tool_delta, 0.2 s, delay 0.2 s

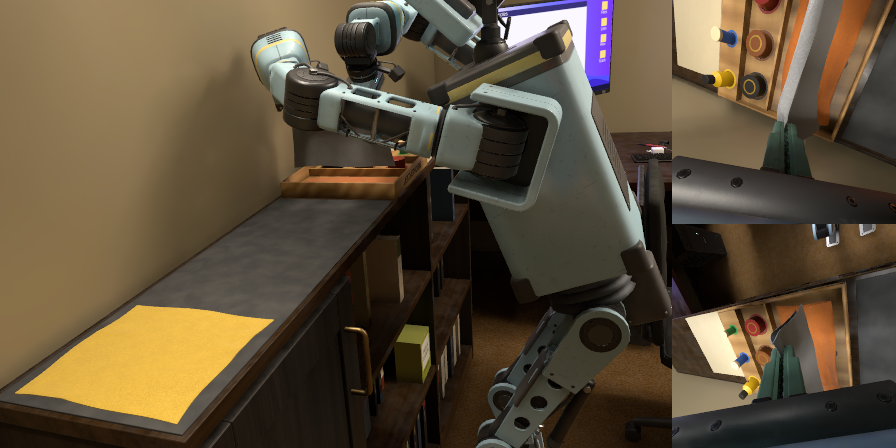R 68 256 1444, 16 90 40, -34 43 -84, 2. L -106 258 1511, 16 90 40, -33 43 -84, 2. Base. Camera 429, -3 33 94, 100 10 0

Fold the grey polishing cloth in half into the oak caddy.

R499444528517500499498 L499444529517499499498 B500500500
